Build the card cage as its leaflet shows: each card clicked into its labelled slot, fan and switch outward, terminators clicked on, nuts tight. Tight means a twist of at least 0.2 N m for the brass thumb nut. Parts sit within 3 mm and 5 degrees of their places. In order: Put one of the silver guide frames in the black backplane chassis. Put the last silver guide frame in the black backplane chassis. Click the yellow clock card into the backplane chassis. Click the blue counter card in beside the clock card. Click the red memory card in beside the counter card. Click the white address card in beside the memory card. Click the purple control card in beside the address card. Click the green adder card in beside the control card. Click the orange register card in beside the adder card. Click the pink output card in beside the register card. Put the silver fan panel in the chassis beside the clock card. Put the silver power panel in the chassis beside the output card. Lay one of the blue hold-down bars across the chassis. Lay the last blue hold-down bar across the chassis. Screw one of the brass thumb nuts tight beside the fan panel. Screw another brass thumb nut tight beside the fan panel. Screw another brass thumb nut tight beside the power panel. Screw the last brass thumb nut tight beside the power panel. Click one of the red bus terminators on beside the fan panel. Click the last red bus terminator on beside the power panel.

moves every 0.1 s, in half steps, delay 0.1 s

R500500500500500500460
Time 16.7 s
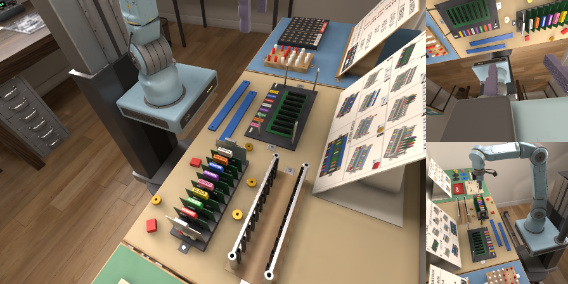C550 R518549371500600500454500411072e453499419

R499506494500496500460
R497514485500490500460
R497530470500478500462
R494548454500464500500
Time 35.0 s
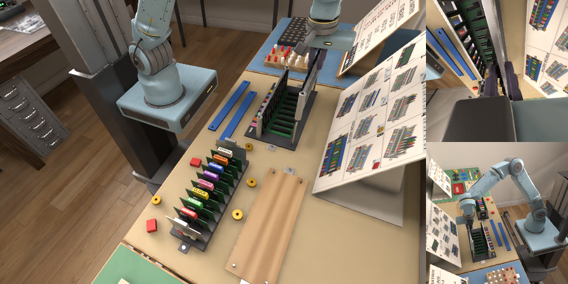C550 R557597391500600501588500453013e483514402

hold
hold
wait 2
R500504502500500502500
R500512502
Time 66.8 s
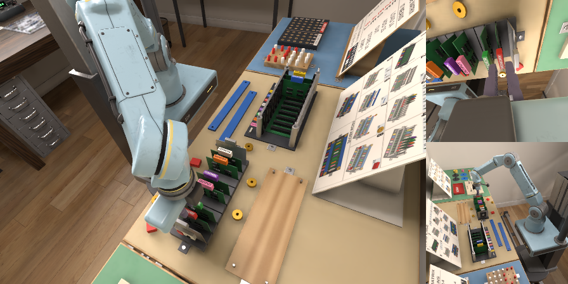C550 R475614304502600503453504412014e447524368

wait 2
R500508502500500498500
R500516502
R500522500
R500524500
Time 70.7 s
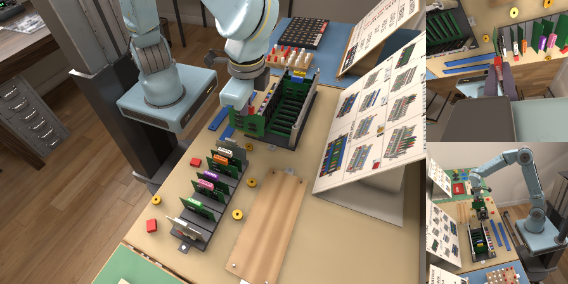C550 R513591353500600500453500412008e459505403

R566500587
R566502585
R566500585
R566498585
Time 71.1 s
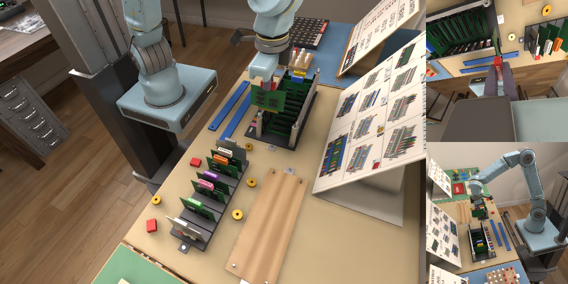C550 R526591370500600500453500412008e463505407

R566500587502500499500
R566500587
R565500583e536510506
R556504575e536512502
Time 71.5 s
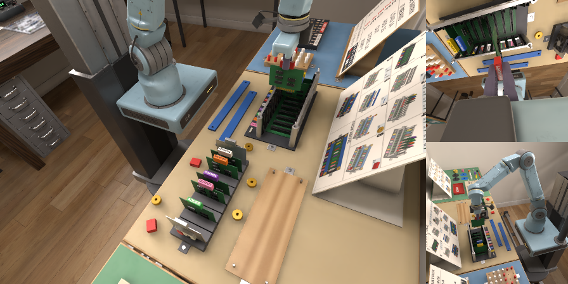C550 R541591389500600500453500412008e470506410

R545510560
R530516540
R514520518
R503518505
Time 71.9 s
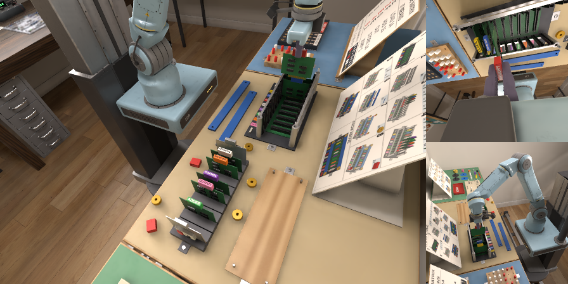C550 R551593402500600500453500412008e477508411

hold
hold
hold
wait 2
R500514500
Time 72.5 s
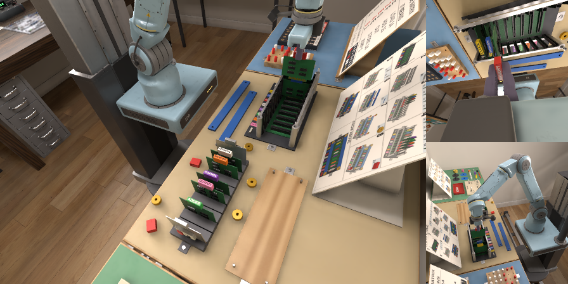C550 R551595403500600501453501412008e478509411

R500530500
R500552500
R500570500
R500576500
